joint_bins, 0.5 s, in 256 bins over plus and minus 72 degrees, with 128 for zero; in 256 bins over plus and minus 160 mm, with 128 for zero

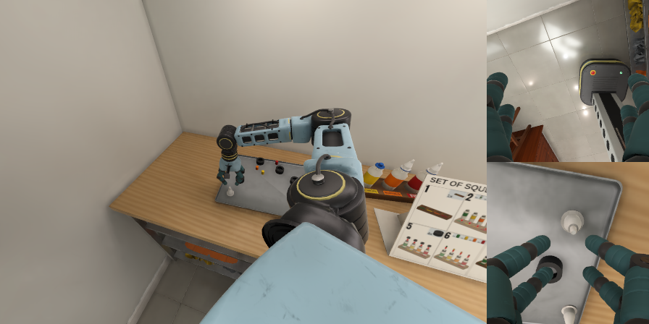R joints 61 83 -79 108 81 -75 -6, 403 -405 79, 0 0 -100, 85 52 0, 33, tips 19 -24 131, 19 24 131, -19 24 131, -19 -24 131. L joints 105 70 -94 103 -83 98 -57, 453 342 265, 0 0 -100, 0 -100 0, 112, tips 19 66 131, 19 -66 131, -19 -66 131, -19 66 131. Torso joints 781. Base. Head -54 44. Camera 100 -67 625, 42 -58 -70, -81 -58 0

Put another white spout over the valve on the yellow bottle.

124 123 125 123 124 134 129 74 128 128 128 128 128 128 128 128 128 128 128 128 128 128 128 128 128 128 128 255 128 128 128 128 128 128 128 128 128 128 128 128 128 128 128 128 128 128
